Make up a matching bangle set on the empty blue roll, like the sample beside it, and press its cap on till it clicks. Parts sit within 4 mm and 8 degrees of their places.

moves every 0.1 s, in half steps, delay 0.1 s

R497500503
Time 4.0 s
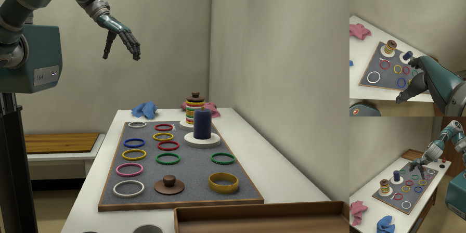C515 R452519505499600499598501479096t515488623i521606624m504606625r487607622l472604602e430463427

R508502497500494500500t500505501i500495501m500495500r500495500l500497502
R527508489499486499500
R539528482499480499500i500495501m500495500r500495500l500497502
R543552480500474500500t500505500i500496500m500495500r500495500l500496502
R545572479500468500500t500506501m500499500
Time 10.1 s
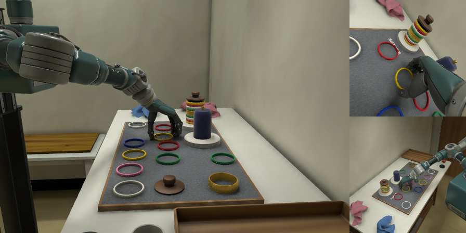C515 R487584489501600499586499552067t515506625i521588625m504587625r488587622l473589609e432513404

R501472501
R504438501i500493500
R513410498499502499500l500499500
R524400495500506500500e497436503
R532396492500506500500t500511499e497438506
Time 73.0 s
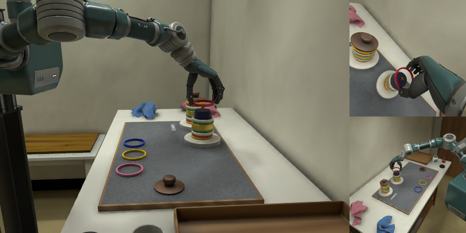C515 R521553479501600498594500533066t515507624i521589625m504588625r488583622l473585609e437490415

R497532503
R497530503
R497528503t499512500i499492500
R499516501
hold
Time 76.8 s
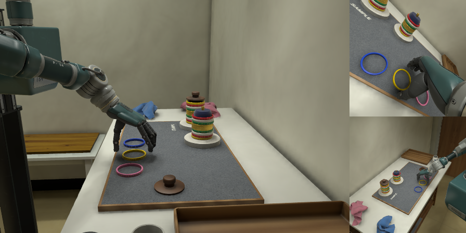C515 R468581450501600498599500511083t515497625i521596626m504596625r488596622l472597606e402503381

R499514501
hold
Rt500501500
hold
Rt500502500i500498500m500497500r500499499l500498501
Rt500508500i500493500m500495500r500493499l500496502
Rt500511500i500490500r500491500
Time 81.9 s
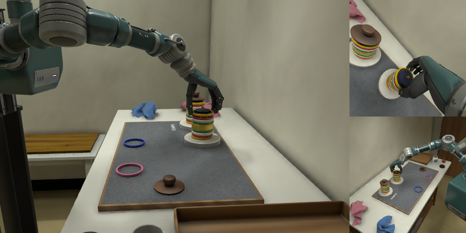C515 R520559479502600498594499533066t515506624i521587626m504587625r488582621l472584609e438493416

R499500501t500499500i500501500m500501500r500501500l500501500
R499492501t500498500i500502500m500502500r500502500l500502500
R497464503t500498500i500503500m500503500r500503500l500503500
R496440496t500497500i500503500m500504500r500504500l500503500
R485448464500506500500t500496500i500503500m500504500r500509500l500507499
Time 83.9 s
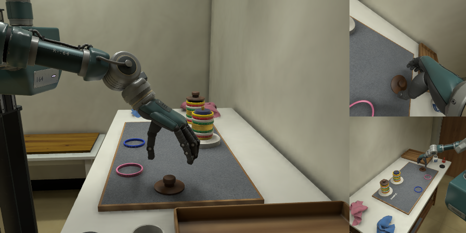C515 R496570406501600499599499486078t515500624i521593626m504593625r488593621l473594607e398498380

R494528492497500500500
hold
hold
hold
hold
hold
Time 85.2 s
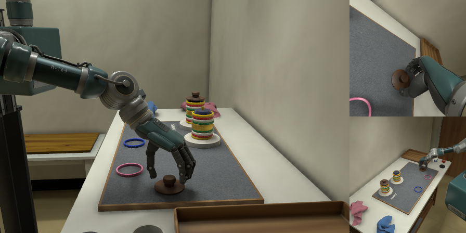C515 R495579404501600498599499486054t515512624i521581626m504581626r488581621l473583609e398503380

R499510501t500502500i500497500m500498500
Rt500504500m500496500
Rt500503500m500498500
Rt500501500m500499500
Rt500502500i500497500m500497500r500497500l500497500
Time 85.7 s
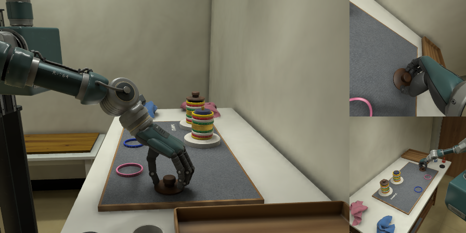C515 R495582404501600498599499486045t515517624i521577626m504577626r488577621l473579609e398504380

Rt500507500i500491500m500491500r500492500l500491500
Rt500512500i500487500m500488500r500488500l500488500
Rt500508500i500495500m500492500r500493500l500495500
Rt500506499i500496499m500498499r500494500l500495500
Rt501512497i499493498m500498499r500496500l500496500
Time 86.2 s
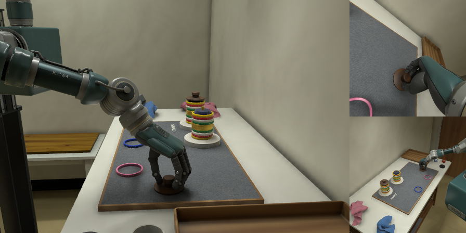C515 R495582404501600498599499486026t515526625i521568626m504566626r488566621l472569609e398504380

Rt502519494i499488496m500496498
Ri499488496
Rt502518494i499486496m500494498r500498500l500497500
Rt502517495
hold
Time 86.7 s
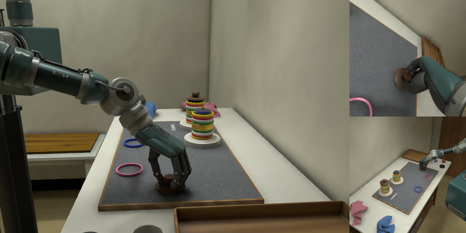C515 R495582404501600498599499486021t515530623i521567625m504565625r488562622l472564609e398504380

hold
hold
R500470508
R504444520e500474503
R513438548500494500500e519466512
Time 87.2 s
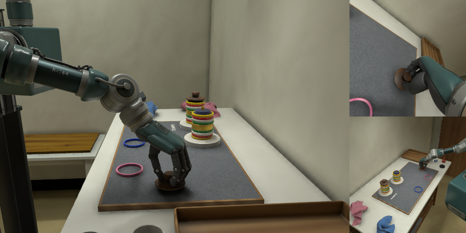C515 R496578405501600498599499486021t515529624i521567625m504565624r488561621l472562609e398503380

R522448576499486501500e535474519
R530456591500482500500e543478524
R532458595500482500500
R530458597500482500500
R530458597500482500500
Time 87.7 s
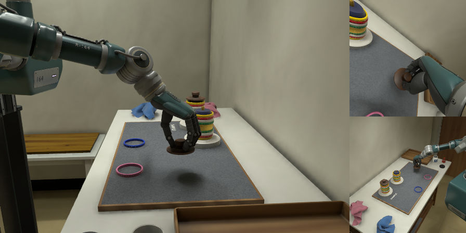C515 R503566425501600498600499499021t515529624i521567625m504565624r488561621l472562609e407496385

R529458595500482500500e551480539
R529460595500482500500e550476544
R530458597501484499500e550478546
R532458595501484499500e550484549
R529460595500482500500e548488551
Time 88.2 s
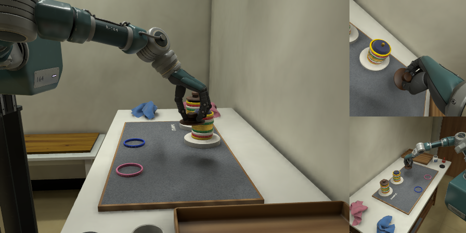C515 R511555450501600498599499515021t515529624i521567625m504565624r488561621l472562609e420490396

R529462595500482500500e547488555
R529470595501482499500e547494558
R529482590501484499500e544500558
R522498573500486500500
R516506553500490500500
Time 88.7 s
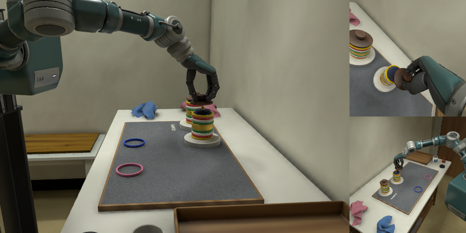C515 R519548474501600499595500530021t515529624i521567625m504565624r488561621l472562609e433487411

R507506528
hold
R497498503
hold
hold
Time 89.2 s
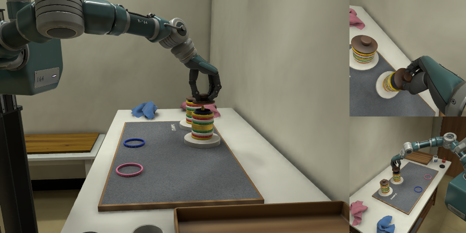C515 R521549479501600499594499533021t515529624i521567625m504564624r488561621l472562609e436488416

hold
hold
R497504500503500500500
R496510502504500501500
R496512502504500501500
R496512502504500501500
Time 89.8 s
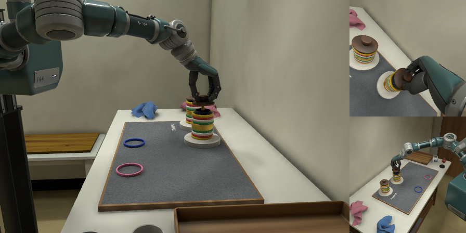C515 R520550479500600501594499533021t515529624i521567625m504564624r488561621l472562609e436489415

R496514502
R497516503
Rt501517495i500486496
hold
R499498501
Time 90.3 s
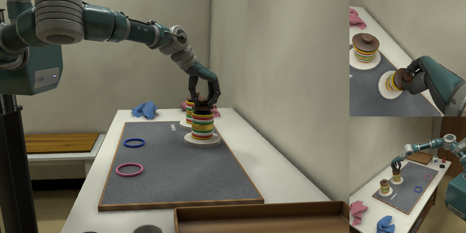C515 R520553479500600503594499533021t514529624i521566625m504564624r488561621l472562609e437492414

hold
R499500501
R499504501
R497506503
R497508503
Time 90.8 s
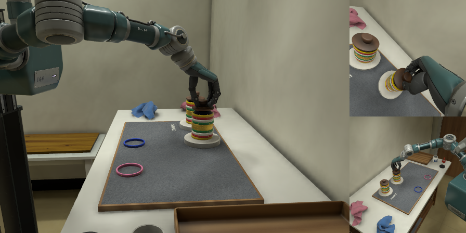C515 R520554479500600502594499533021t514529624i522566625m504565625r488561621l472562609e437492414

R497510503
R497510503
R496514502
R496518502
R496522502t504517495i499488497
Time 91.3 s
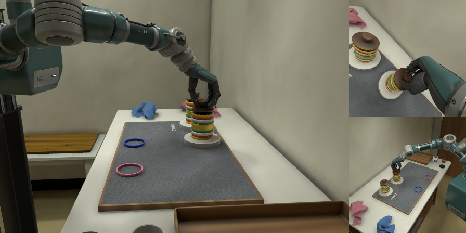C515 R520555479501600503594499533021t513530623i522566625m504565625r488561621l472562609e437493414

R496524502t504516495i499486496
R496528502
R496532502t503518495i499488497
R494536500
hold
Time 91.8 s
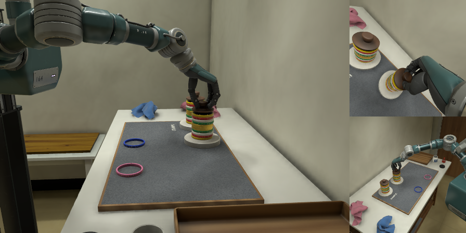C515 R520555479501600503594498533021t514530623i522567625m504565625r488561621l472562609e437493414

hold
R499520501e501502501
R500506503e500494503
R500500503
R499496501
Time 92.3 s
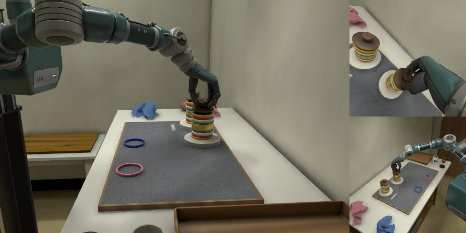C515 R520555479499600503594500533021t514530624i522566625m504565625r488561621l472562609e437492414

Rt503518494m500496499
hold
hold
R497494503
R499492504t503516495i499489497
hold
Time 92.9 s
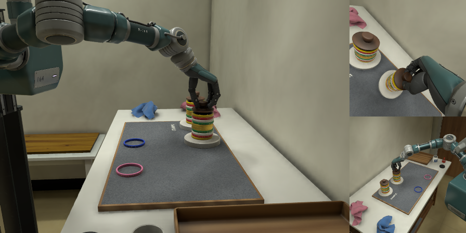C515 R520555479500600502594500533021t514530623i522567626m504565625r488561621l472562609e437492414

hold
R499494501t501508498i499494499m500498499
R499498501t499500500i500499500m500499500
Rt500499500i500501500m500501500r500501500l500501500
Rt500499500i500501500m500502500r500502500l500502500
Rt500499500i500502500m500503500r500503500l500503500
R497494503t500498500i500502500m500503500r500504500l500504500
R497468503t501491500i500508499m500508500r500513500l500511500
R493440502t501486500i499512499m500512500l500513500
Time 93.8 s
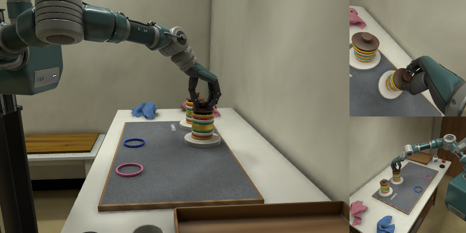C515 R520554479500600503594499533027t513527624i522570626m504568626r488564621l472565609e437492414

R474424495t501482500i499516499m500515499r500516500l499521500e478460488
R450422486t501482500i500516500m500516500r500518500l501517499
R426440477t501482500i500515500m500517500r500519500l501515497
R414464472i500510500r500515500l501508497
R424482476l500506498
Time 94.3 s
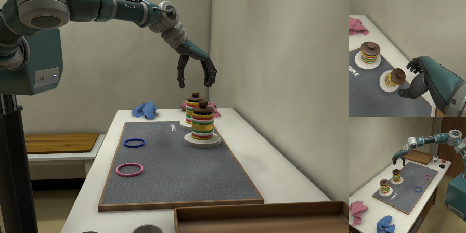C515 R511537476501600502594499533072t515503624i521592626m503590626r488589622l472590609e429482408

R444488484t500498500
R470494494
Rl500501499
hold
hold
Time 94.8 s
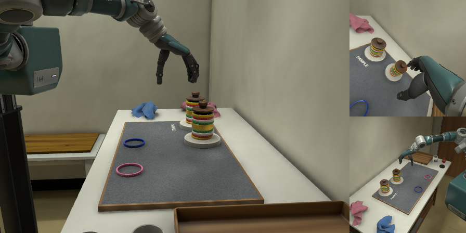C515 R499534471500600502594499533085t515497624i521597625m503596626r488597622l472596606e420481400

hold
hold
hold
hold
hold
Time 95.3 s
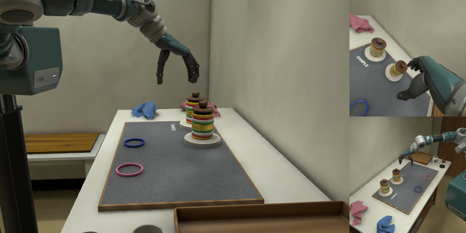C515 R499534472500600502594499533085t515497624i521597625m503596626r488597622l473594607e421481400

hold
hold
hold
hold
hold
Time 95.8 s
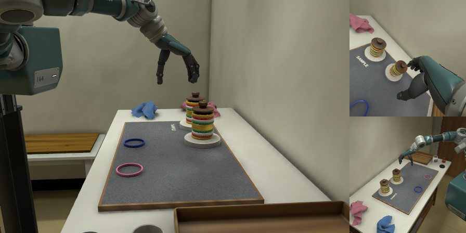C515 R499534472500600502594499533085t515497624i521597625m503596626r488597622l473594607e421481400

done
